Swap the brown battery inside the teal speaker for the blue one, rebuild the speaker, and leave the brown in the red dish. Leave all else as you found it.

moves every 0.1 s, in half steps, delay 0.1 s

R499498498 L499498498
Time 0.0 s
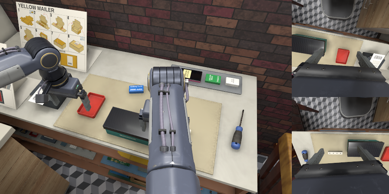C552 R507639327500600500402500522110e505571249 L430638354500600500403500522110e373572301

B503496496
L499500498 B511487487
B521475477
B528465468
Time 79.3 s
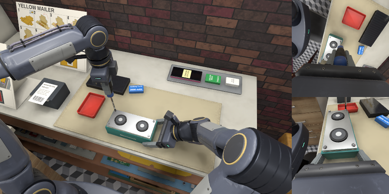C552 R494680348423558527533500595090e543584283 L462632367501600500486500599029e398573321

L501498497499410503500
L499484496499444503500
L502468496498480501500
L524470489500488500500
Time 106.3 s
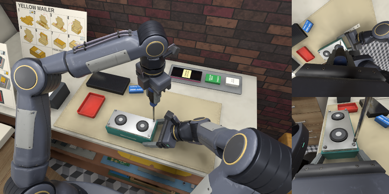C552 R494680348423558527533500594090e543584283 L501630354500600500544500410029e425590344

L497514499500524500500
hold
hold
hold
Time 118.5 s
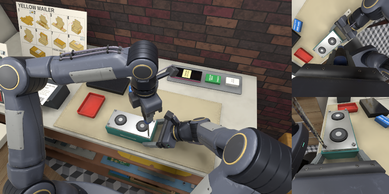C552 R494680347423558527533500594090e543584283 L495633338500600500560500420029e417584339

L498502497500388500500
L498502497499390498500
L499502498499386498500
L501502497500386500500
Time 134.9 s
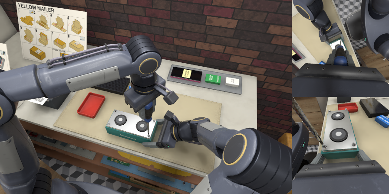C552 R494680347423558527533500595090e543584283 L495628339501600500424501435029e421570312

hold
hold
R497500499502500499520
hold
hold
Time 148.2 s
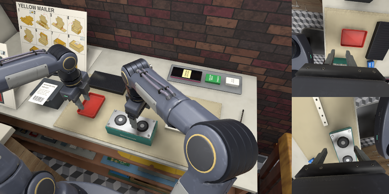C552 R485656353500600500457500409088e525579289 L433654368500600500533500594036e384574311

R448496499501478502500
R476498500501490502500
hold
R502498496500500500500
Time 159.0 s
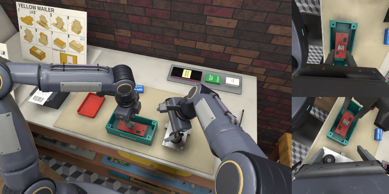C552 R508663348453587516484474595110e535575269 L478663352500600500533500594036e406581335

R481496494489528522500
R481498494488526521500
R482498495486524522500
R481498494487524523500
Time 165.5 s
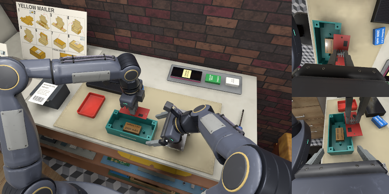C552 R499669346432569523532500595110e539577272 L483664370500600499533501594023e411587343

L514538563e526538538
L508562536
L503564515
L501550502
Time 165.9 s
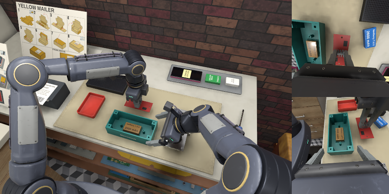C552 R499669346432569523532500595110e539577272 L485673379500600499533501595023e415593349

L501536497
L499526498502500499513
L499514498
hold
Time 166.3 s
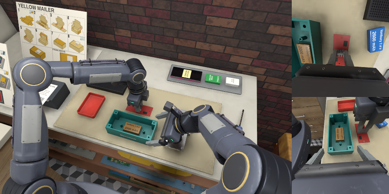C552 R499669346432569523532500595110e539577272 L485681379500600500533500594023e417596351

hold
L499498498
hold
L499494498
L499478498
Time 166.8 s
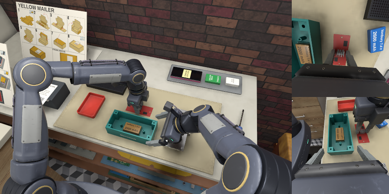C552 R499669346432569523532500595110e539577272 L485681379500600500533500594036e417596351

L499456498
L498430494
L496418483500500500510
L487436453
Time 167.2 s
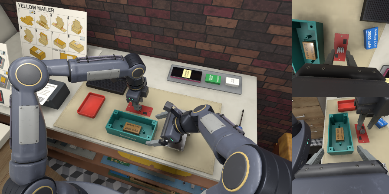C552 R499669346432569523532500595110e539577272 L485670378500600500533500594036e415591347

L480464422
L475486408
L476498409e470474467
L482502428
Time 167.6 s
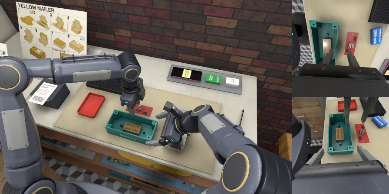C552 R499669346432569523532500595110e539577272 L481663362500600500533499594046e408583338

L486502449
L493500473
hold
L499498498
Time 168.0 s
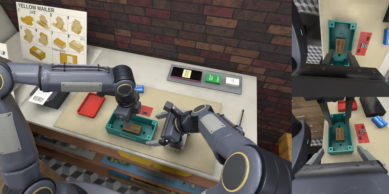C552 R499669346432569523532500595110e539577272 L479664353500600500533500594046e406581335

hold
hold
L499500498
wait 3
R487512502500502500500 L499512498501502502500
R476524507 L499528498
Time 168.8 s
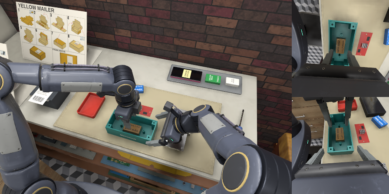C552 R499669346432569524533500595110e539577273 L479664353500600500533500594046e406581336

R470530509 L499536498
R467532508 L500538500
R468530507 L499536498
R476522507 L499534498
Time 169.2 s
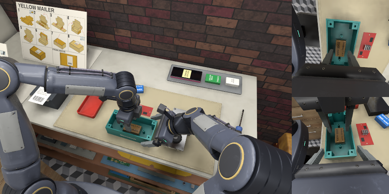C552 R492677348432569524533500594110e539580280 L479672353499600500534500594046e408583339

R485512503 L499530498
L499526498
L499514498
hold
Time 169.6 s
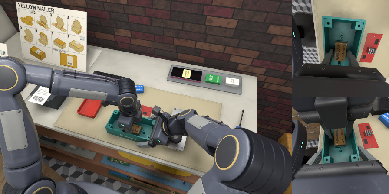C552 R490679349432569524533500594110e539581282 L479678353499600500534500594046e410585340

hold
R500498500500500500460 L499498498500500500460
R500498500500500500460 L499498498500500500460
R499500498500500500460 L499498498500500500460
hold
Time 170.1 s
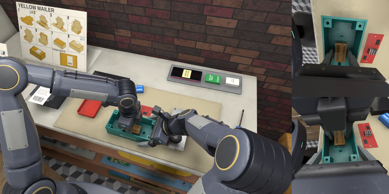C552 R490679349432569524533500594108e539581282 L478679353499600500534500594046e410585340

R499498498500500500460
R499498498500500500460 L499500498500500500462
R499498498500500500490
R499498498500500500490
R499498498500500500490
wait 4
R499500498 L500496500
R499502498 L500494500
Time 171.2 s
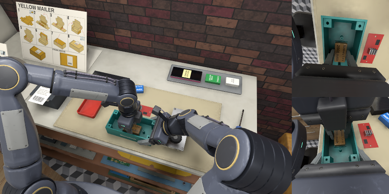C552 R490679349432569524533500594090e539581282 L478679353499600500534500594037e410585340

R499504498 L500490500
R499506498 L499486498
L499486498
L499484498
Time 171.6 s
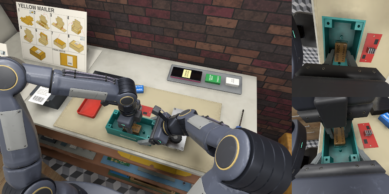C552 R490679349432569524533500594090e539581282 L478676353499600500534500594037e409584340

L501478497
R499504498 L501470497
R499502498 L499464498
R499500498 L499462498
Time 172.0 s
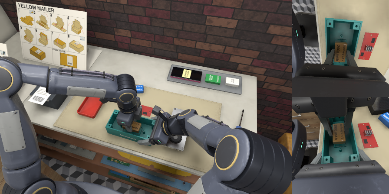C552 R490679349432570524533500594090e539581282 L479672353499600500534500594037e408583338

L499466498
R499498498 L499472498
L499484498
hold
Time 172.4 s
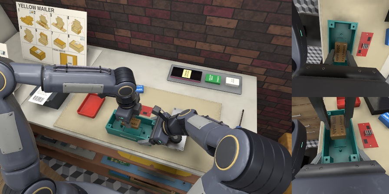C552 R490679349432570524533500594090e539581282 L479665353499600500534500594037e407581336

hold
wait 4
R499498498500500500520 L489488505500510500500
L477478513500520500500
L468480520500528500500
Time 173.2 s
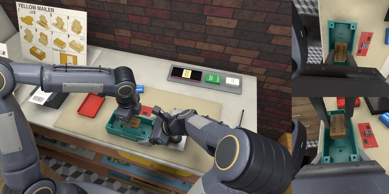C552 R490679349432570524533500594090e539581282 L477664354499600500539500592037e404581335

L464490525500534500500
L460496527500536500500
L459498526500536500500
L459500526500538500500
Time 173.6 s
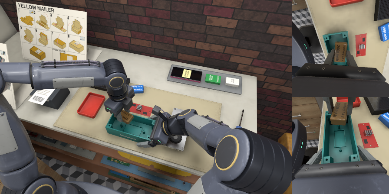C552 R490679349432570524533500594110e539581282 L469662360500600500560500580037e398581334

R502498499 L459500526500538500500e470506502
R511484495 L459498526502538499500e470506502
R525466490 L461498524502536499500
R537446484 L461498524501536502500
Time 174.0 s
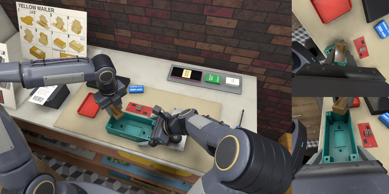C552 R492677348432570524533500594110e539579279 L460662366500600500581500559037e391582333

R542436483500498500482 L461498524501536502500
R534438489504494495500 L461498524500538500500
R519450496508490490500 L461498524500538500500
R517470500513482484500 L460498527500538500500
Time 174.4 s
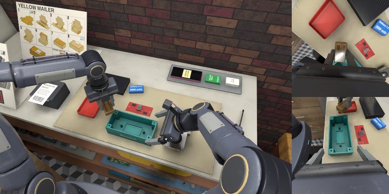C552 R499664346433571523530497595109e537575269 L452662371500600500594500534037e386583332

R518488502514476478500 L460498527500536500500
R517498503513474477500 L461498524500536500500
R517500503514476478500 L461498524500538500500
R517502503514474478500 L459498526501538502500
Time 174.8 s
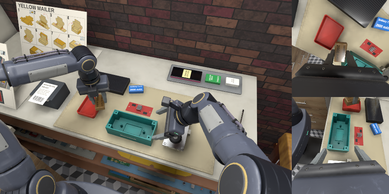C552 R503661347440578520515486598092e536574268 L444662377500600500599500510037e383583332

R517502503514474478500 L461500524501536502500
R518502502511472478500 L461502524500538500500
R518502502510472479500 L464508522500536500500
R519502504510472479500 L471520518500528500500
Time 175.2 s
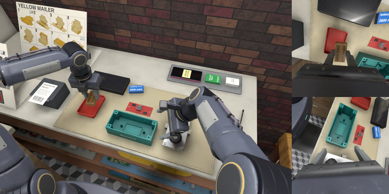C552 R507662348451586517488475596092e535574269 L435663383500600500598500478037e378585332

R518502502510472479500 L481528511502516499500
R518502502508470480500 L491518504502508499500
R517500500506470481500 L497504499
R518500502507470478500
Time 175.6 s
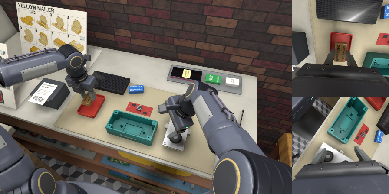C552 R512663349462592513463472589092e534574271 L431667386501600501594500467037e376587333

R518500502505470479500 L501498497
R518502502504470481500
R519502504505468482500
R518500502502468482500
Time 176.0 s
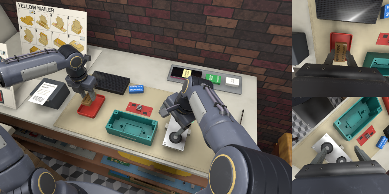C552 R516663350474596509439477576092e533575273 L431667386501600501594500467037e376587333

R518500502502468482500
R518500502502468482500
R518500502500468483500
R518500502498468482500
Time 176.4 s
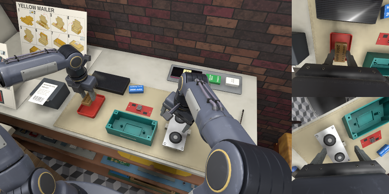C552 R520664350486599505420485558092e532575275 L431667386501600501594500467037e376587333

R518500502498468482500
R518500502497470485500
R518500502495472486500
R510498500499482491500
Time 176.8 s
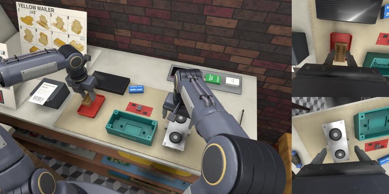C552 R523664351496600501408496540092e532576278 L431667386501600501594500467037e376587333

R503498498
hold
hold
L499514498
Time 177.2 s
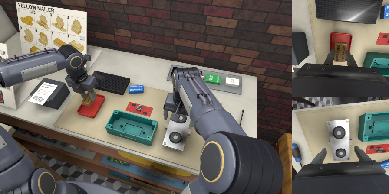C552 R525664352500600500405500532092e531576279 L431667386501600501594500467037e376587333

L499532496498502501500
L498538494
L498538494
L498532497
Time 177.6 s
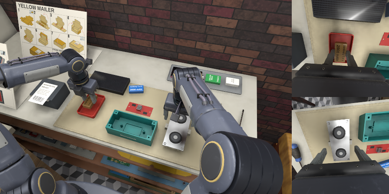C552 R525664352500600500405500532092e531576279 L431673385500600500594500466037e376589335

L499524498501500502510
L501512497501500502509
Le495508503
hold
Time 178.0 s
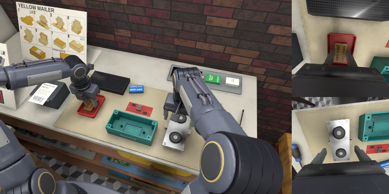C552 R525664352500600500405500532092e531576279 L431679385500600500594501466037e376590337

hold
hold
L502494499500498500500
L503476501500496500500
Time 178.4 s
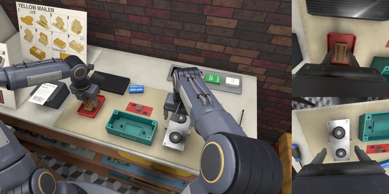C552 R525664351500600500405500532092e531576278 L431679385499600500594501466046e376591337

L508460502500492500514
L521458505500480500500
L531468510500468500500
L533482513500462500500
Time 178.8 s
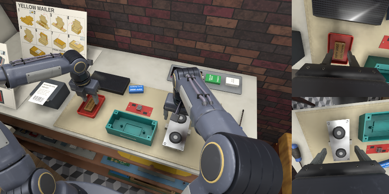C552 R525664351500600500405500532092e531576278 L434671386499600500597501477046e379589337

L533492513500462500500
L535498512502462499500
L536498514502462499500
L536498514500462500500
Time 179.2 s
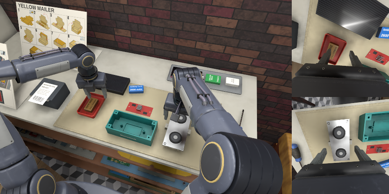C552 R525664352500600500405500532092e531576278 L441670389500600500600500503060e383590340

L535498512500462500500
L535498512500464500500
L535496512500464500500
L535498512502462499500
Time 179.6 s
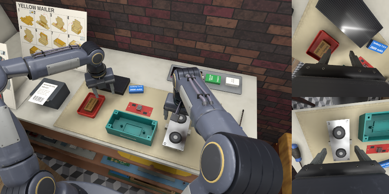C552 R525664351500600500405500532092e531576278 L449670393500600500594501535060e391592346

L533498513502462499500
L533498513500462500500
L535496512500462500500
L536498514500462500500
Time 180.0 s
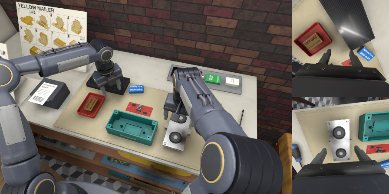C552 R525664351500600500405500532092e531576278 L457669396500600500580500561060e398594349

L535498515500464500500
L535498512500462500500
L535496512503462501500
L535498512503462501500
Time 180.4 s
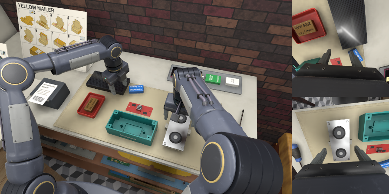C552 R525664352500600500405500532092e531576278 L464669399500600499562501578060e404595351

L535498512500462500500
L535498515500462500500
L535498515500462500500
L535498512502464499500
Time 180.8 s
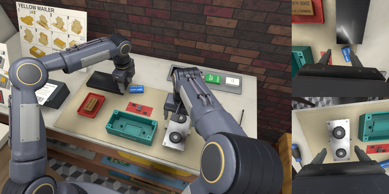C552 R525664351500600500405500532092e531576278 L472669402499600500536501593060e413598353

L535498512502464499500e535520512
L532498512500464500500
L530498511500468500500
L519498506500480500500
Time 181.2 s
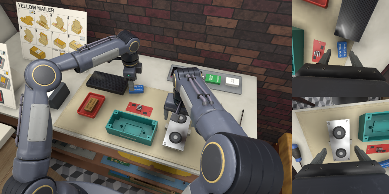C552 R525664351500600500405500532092e531576278 L480669405499600499509501600060e420601355

L504498499
hold
hold
hold
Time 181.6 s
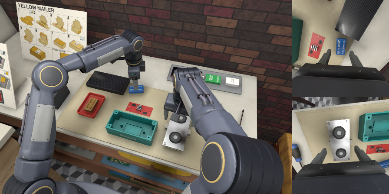C552 R525664351500600500405500532092e531576278 L482669406499600499500501600060e423603355

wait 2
L497512499502500499486
L494526502
L493532500502498499500
L496534498
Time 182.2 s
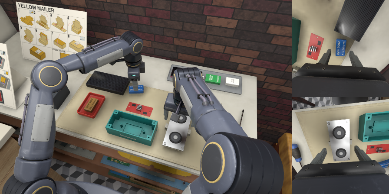C552 R525664351500600500405500532092e531576278 L482672407500600500500500600053e422603356

L499530498
L500528500
L499516498
hold
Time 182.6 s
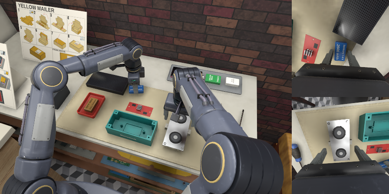C552 R525664351500600500405500532092e531576278 L481679407500600500500500600046e422605357

hold
L499498498500500500460
L502498499500500500460
L502498499500500500460
